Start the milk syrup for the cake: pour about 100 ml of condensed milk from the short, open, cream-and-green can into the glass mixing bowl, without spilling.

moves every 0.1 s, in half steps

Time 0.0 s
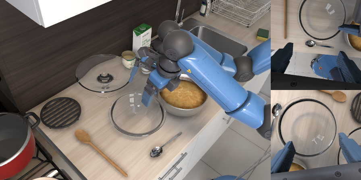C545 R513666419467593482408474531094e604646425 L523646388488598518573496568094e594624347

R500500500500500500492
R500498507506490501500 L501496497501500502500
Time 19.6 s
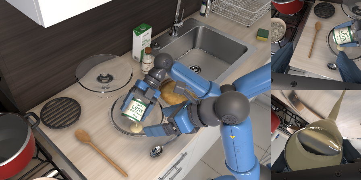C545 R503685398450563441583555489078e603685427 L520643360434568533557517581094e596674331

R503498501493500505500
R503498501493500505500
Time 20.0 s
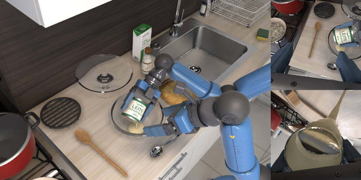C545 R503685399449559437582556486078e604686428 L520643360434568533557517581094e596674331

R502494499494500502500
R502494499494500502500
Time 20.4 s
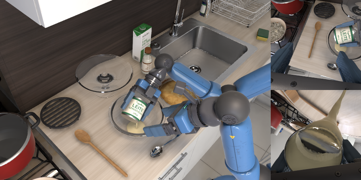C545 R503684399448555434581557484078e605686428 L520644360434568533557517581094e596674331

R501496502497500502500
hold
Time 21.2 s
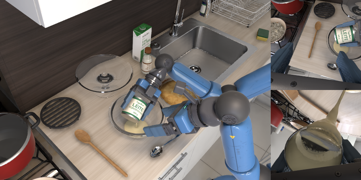C545 R503683399448553434580557483078e605687429 L520644360434568533557517581094e596674331

R503498501
hold
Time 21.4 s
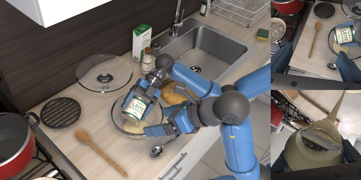C545 R503683399448553434580557483078e605687428 L520643360434568533557517581094e596674331

hold
hold
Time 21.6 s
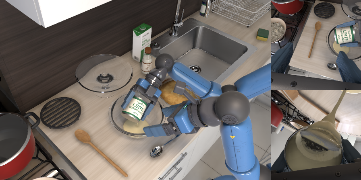C545 R503683399448553434580557483078e605687429 L520643360434568533557517581094e596674331

hold
R502500499502498499500
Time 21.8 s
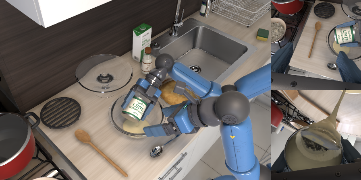C545 R503683399448553434580557483078e605687429 L520643360434568533557517581094e596674331

hold
R500498500500500500500
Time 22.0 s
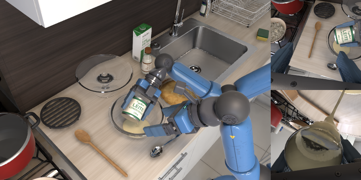C545 R503683399449554433581557484078e605686429 L520643360434568533557517581094e596674331

hold
hold
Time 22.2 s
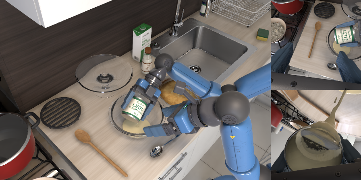C545 R503683399448554433581557484078e605686429 L520644360434568533557517581094e596674331

hold
hold
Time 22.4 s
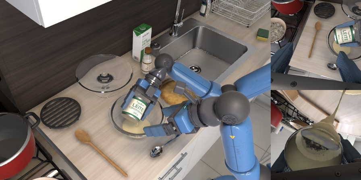C545 R503683399448554433581557483078e605686429 L520643360434568533557517581094e596674331

R502502499508500497500
R501506497517500493500
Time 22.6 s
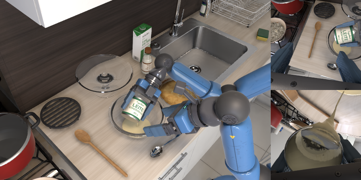C545 R503684399449555434581557484078e605686428 L520643360434568533557517581094e596674331

R501504497525500490500
R501502497531500488500
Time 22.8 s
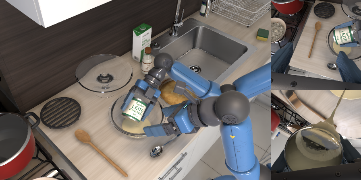C545 R503685398451563440583554490078e602684427 L520643360434568533557517581094e596674331

R500500500534500489500
R500500500534500486500
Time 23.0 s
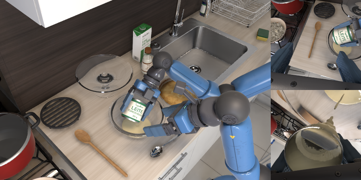C545 R503685398454573449586552497078e599682425 L520644360434568533557517581094e596674331

R501500502536500485500
R502500503537500487500
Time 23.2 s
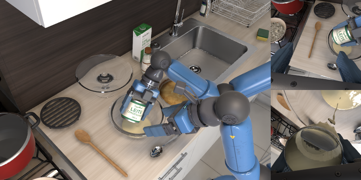C545 R503685398458579456588548502078e596678422 L520643360434568533557517581094e596674331

R503502505534500489500
R503502505531500488500
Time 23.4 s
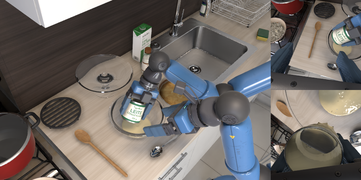C545 R503686399463588470590542509078e593676419 L520644360434568533557517581094e596674331

R505502507528500488500
R504500509525500490500
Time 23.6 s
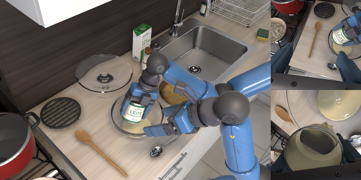C545 R504686400467592480592536514078e591673416 L520643360434568533557517581094e596674331

R502498520521500492500
R500494532517498493500
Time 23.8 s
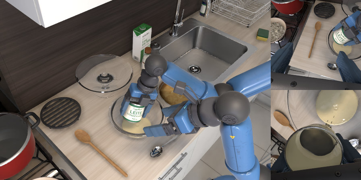C545 R504686402470595488593532517078e590671415 L520644360434568533557517581094e596674331

R499492544517496493500
R497490556518494495500
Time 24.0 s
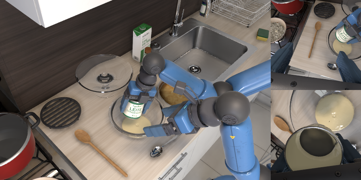C545 R503685407473596494594528520078e588669415 L520643360434568533557517581094e596674331

R497490563520492494500
R496490571521490492500
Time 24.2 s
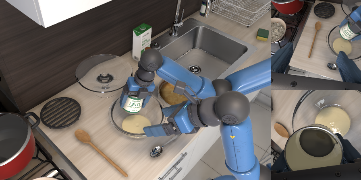C545 R503685413475597500594524525078e587667417 L520643360434568533557517581094e596674331

R495490584524488493500
R496490596526484492500
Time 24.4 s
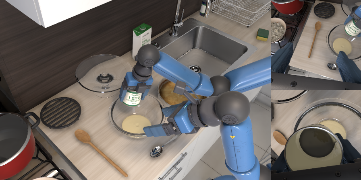C545 R502684423478597508593518531078e585665419 L520643360434568533557517581094e596674331

R497490607529482492500
R496492613530478494500
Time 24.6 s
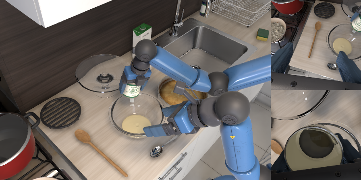C545 R502683434480597517591512539078e584663423 L520644360434568533557517581094e596674331

R494492614527478496500
R496492613523478498500
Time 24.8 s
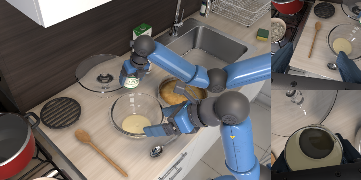C545 R501682447480595525588505548078e584662427 L520644360434568533557517581094e596674331

R496496610519478499500
R495498608512480499500
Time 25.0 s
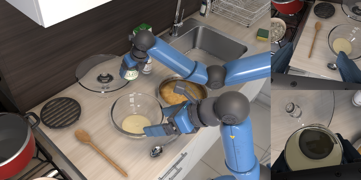C545 R500682459479593530583501556078e584662432 L520644360434568533557517581094e596674331

R497498607506482501500
R498500606501482502500
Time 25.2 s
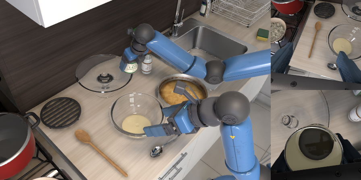C545 R500682471477592531579499561078e585661438 L520643360434568533557517581094e596674331

R497500604500484500500
R496502600500488500500
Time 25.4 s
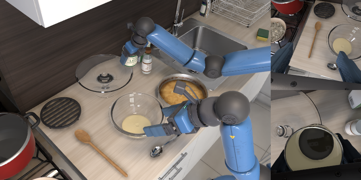C545 R499682483475592529575499566078e585658445 L520643360434568533557517581094e596674331

R498504592500492500500
R498504584500494500500
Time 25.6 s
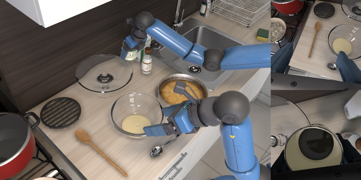C545 R499683494474593528572499569078e585654450 L520643360434568533557517581094e596674331

R498504574
R498506564
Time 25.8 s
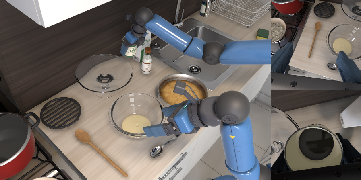C545 R499684503474593527571499570078e585650455 L520643360434568533557517581094e596674331

R498506553
R498506543
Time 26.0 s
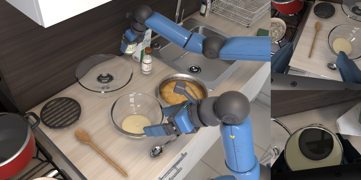C545 R498685509474593527571499570078e585645459 L520643360434568533557517581094e596674331

R500508532
R500508522
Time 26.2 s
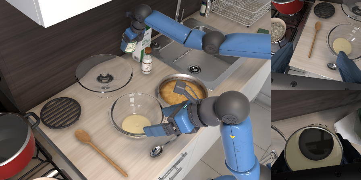C545 R498686513474593527572499570078e584642461 L520643360434568533557517581094e596674331

R499504513
hold
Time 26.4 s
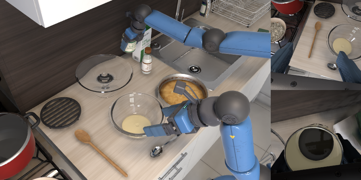C545 R498687514474593528572499570078e584640462 L520644360434568533557517581094e596674331

hold
hold
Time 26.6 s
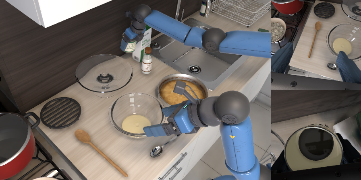C545 R498687514474593528572499570078e584640462 L520644360434568533557517581094e596674331

hold
R502504499e500506500 L502506499e500508500
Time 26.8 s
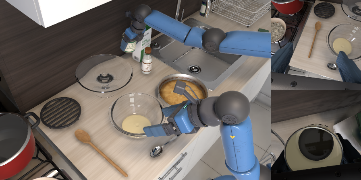C545 R498687514474593528572499570078e584640462 L520643360434568533557517581094e596674331

R502518499e500520500 L502518499e500520500
R502532499e500532500 L500532500e501534502
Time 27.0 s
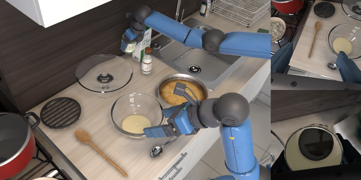C545 R498689514474593528572499570078e584642461 L520646360434568533557517581094e596676331

R500542500e500538500 L500544500e504544499
R500546500e500540500 L500548500e506546498
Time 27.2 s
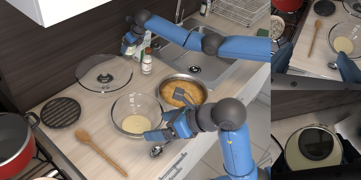C545 R498694514474593528572499570078e584646461 L520651360434568532557517581094e597680331

R500540500e500538500 L500540500e503542501
R502536499e500538500 L502536499e500540500
